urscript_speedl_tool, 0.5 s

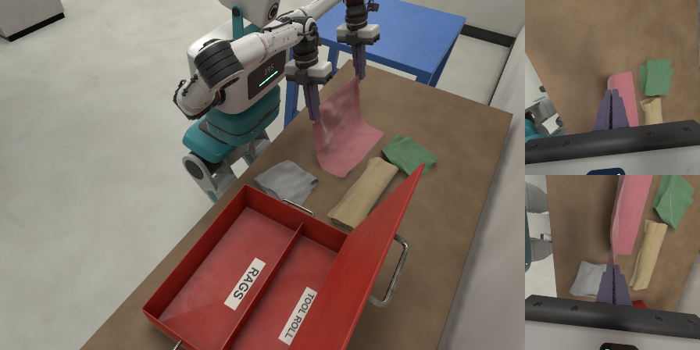R 162 709 840, 22 96 -19, 78 -29 -56, 2. L 340 709 1055, 24 96 -17, 71 -29 -64, 2. Base. Camera 904, 0 76 65, 100 -1 0

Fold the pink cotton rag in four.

speedl(in_tool([0.000, -0.097, 0.048, 0.23, 0.01, 0.00]), a=5) # right
rq_move(255) # right
speedl(in_tool([-0.012, -0.097, 0.049, 0.23, -0.03, 0.00]), a=5) # left
rq_move(255) # left
set_base([0.000, 0.000, 0.000])
